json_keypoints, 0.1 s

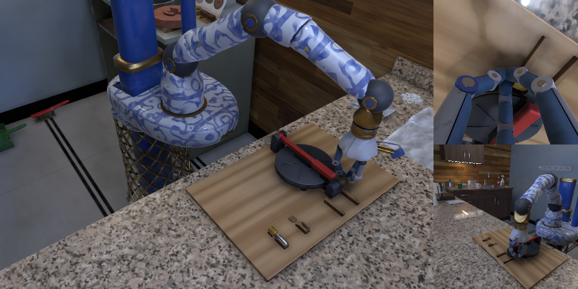R 642 55 891, 1 0 -100, -20 -98 0, 0, tips 0 -7 148, 6 3 148, -7 4 147. Base. Camera 842 -675 1583, -51 55 -66, 73 68 1
{"arm": {"points": [641.3, 54.7, 1010.9, 644.0, 64.3, 890.9, 639.9, 44.7, 890.9], "thumb": [0.0, -6.9, 147.6], "index": [6.2, 3.1, 147.9], "middle": [-7.2, 3.5, 147.0]}, "base": [0.0, 0.0, 0.000]}

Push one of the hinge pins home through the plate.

{"arm": {"points": [640.6, 52.7, 1010.6, 643.2, 62.2, 890.6, 639.2, 42.6, 890.7], "thumb": [0.0, -1.3, 144.8], "index": [-1.0, -0.5, 143.9], "middle": [-1.2, 0.7, 144.2]}, "base": [-0.1, -0.2, 0.000]}
